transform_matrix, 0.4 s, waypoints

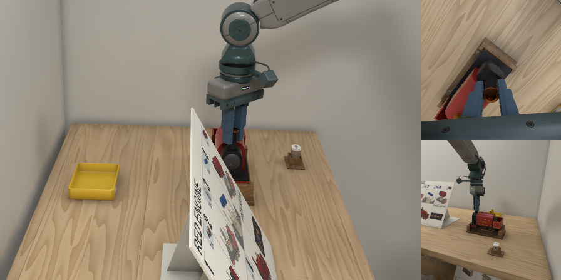R 473 -415 954, 0 0 -100, 92 40 0, 20. Camera 975 747 1499, -33 -85 -40, -94 34 5
matrix: -0.401 0.916 -0.004 0.473 0.916 0.401 -0.003 -0.415 -0.001 -0.005 -1.000 0.954; gripper: 0.020

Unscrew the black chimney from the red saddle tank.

matrix: -0.525 0.851 -0.004 0.472 0.851 0.525 -0.003 -0.415 -0.001 -0.005 -1.000 0.955; gripper: 0.035
